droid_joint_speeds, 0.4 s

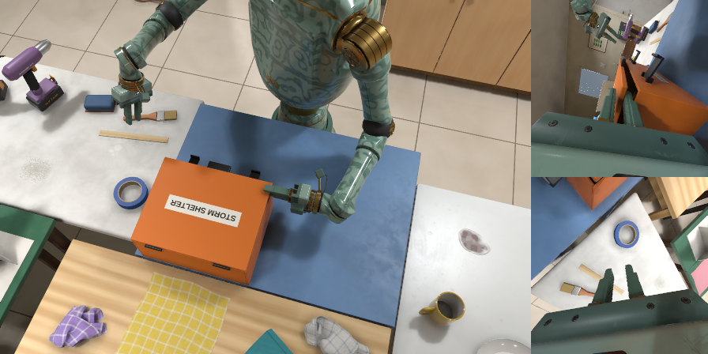R joints 51 26 -40 93 80 -116 -19, 559 -175 210, 33 11 -94, 93 11 34, 22. L joints -8 14 22 96 134 -91 -150, 390 261 158, 56 -83 0, -6 -4 -100, 15. Torso joints 410. Base. Camera 774 737 1368, -29 -37 -88, -76 65 -2

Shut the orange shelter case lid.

[0.00, 0.00, 0.00, 0.00, 0.00, 0.00, 0.00, 0.80, -0.03, 0.03, 0.04, -0.03, 0.08, -0.05, -0.04, 0.87, 0.000, 0.000, 0.000, 0.000]
